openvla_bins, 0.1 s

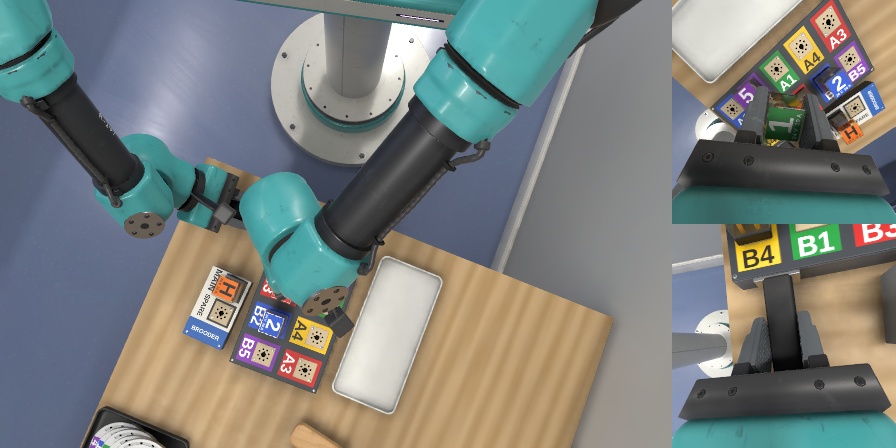R -151 -17 863, 68 32 66, -34 93 -10, 30. L -31 90 725, 14 50 85, -94 34 -5, 35. Camera 878, 0 -11 -99

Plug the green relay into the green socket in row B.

128 128 128 128 128 128 1 126 123 130 129 124 103 0
